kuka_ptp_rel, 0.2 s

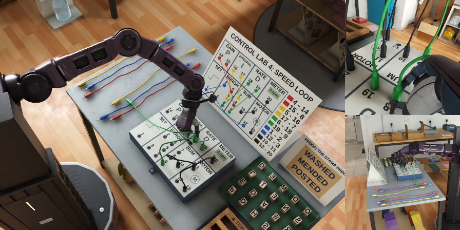R joints -39 104 -96 66 3 60 -29, -174 -602 70, -45 -19 -87, -43 90 3, 9, tips 15 27 103, 13 60 106, 6 37 55, -8 35 49, -18 35 44. Torso joints 581. Base. Camera -690 -291 1170, 49 -21 -85, -39 -92 1

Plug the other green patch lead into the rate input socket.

GRIP(14.3)
SET_thumb({thumb_x -1.9, thumb_y -0.8, thumb_z 0.7})
SET_index({index_x 0.2, index_y -1.7, index_z 0.1})
SET_middle({middle_x -1.0, middle_y -0.7, middle_z 2.3})
SET_ring({ring_x 0.1, ring_y -0.4, ring_z 2.6})
SET_little({little_x 0.8, little_y -1.4, little_z 2.2})
